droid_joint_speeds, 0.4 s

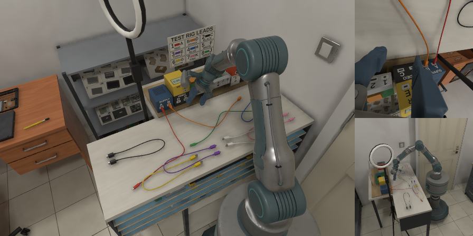R joints 14 31 100 38 45 -26, 635 -42 100, 27 38 -89, 19 88 43, 60. Torso joints 135. Base. Camera -101 351 873, 63 -27 -73, -45 -89 -6

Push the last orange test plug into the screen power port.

[0.22, 0.01, -0.16, -0.73, -0.06, 1.12, 0.33, 0.000, 0.000, 0.000, 0.000]
